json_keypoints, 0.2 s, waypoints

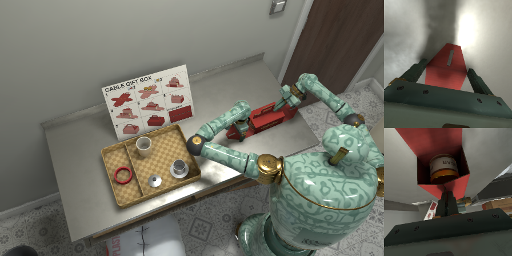R 521 167 98, -36 61 -71, -85 -53 -3, 4. L 408 352 12, 0 0 -100, 85 52 0, 99. Base. Camera -518 517 1561, 51 4 -86, 11 -99 2
{"right": {"points": [563.4, 93.8, 182.2, 530.6, 173.5, 97.8, 510.6, 161.1, 97.2]}, "left": {"points": [407.6, 351.7, 132.1, 458.7, 382.7, 12.2, 357.1, 320.8, 12.0]}, "base": [0.0, 0.0, 0.000]}

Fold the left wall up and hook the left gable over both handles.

{"right": {"points": [565.6, 96.3, 171.6, 529.8, 172.0, 85.0, 512.8, 161.5, 85.2]}, "left": {"points": [407.4, 351.5, 130.6, 457.1, 380.9, 10.7, 358.3, 322.0, 10.5]}}
